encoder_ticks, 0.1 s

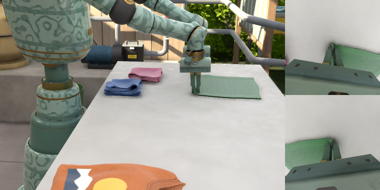R joints 60 2 -68 36 75 -84 -27, 566 -97 815, 7 0 -100, -99 9 -7, 7. L joints 66 2 -86 29 94 -76 -43, 575 120 815, 4 -1 -100, 100 -7 4, 9. Torso joints 406. Base. Camera 502 -1479 1269, -9 94 -33, 99 10 0
2731,2066,1277,2454,2907,1096,1735,7,2801,2073,1075,2373,3117,1180,1554,9,406,0,0,2048

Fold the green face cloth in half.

2731,2081,1279,2489,2912,1072,1758,8,2805,2096,1073,2421,3117,1163,1587,8,406,0,0,2048
